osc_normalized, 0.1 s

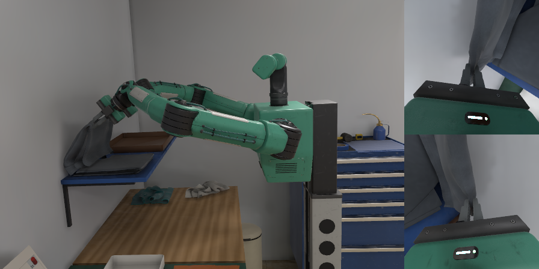R 804 -66 555, 81 1 -58, 58 0 81, 8. L 807 129 555, 82 -1 -58, -58 0 -82, 8. Base. Camera 261 1553 753, 8 -98 -18, -100 -7 -5

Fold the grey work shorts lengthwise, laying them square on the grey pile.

[-0.028, -0.005, -0.011, -0.008, -0.020, 0.001, 0.90, -0.024, 0.003, -0.016, 0.004, -0.011, -0.002, 0.93, 0.000, 0.000, 0.000]
